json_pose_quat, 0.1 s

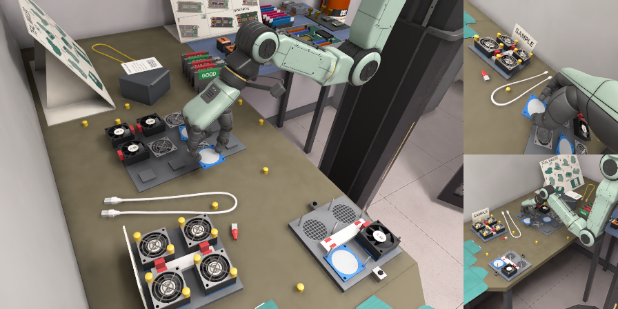R 576 -49 87, 0 1 -100, 100 -9 0, 22, tips 20 28 149, 20 84 150, 8 54 76, -13 51 68. Base. Camera 889 398 594, -48 -55 -69, -79 61 5
{"arm": {"position": [0.576, -0.049, 0.087], "rotation": [0.001, -0.740, -0.673, -0.004], "gripper": 0.022, "thumb": [0.020, 0.028, 0.149], "index": [0.020, 0.084, 0.150], "middle": [0.008, 0.054, 0.076], "ring": [-0.013, 0.051, 0.068]}, "base": [0.000, 0.000, 0.000]}

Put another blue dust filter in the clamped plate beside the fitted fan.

{"arm": {"position": [0.546, -0.003, 0.090], "rotation": [0.004, -0.739, -0.674, -0.003], "gripper": 0.006, "thumb": [0.021, 0.041, 0.147], "index": [0.022, 0.071, 0.148], "middle": [0.008, 0.053, 0.076]}}
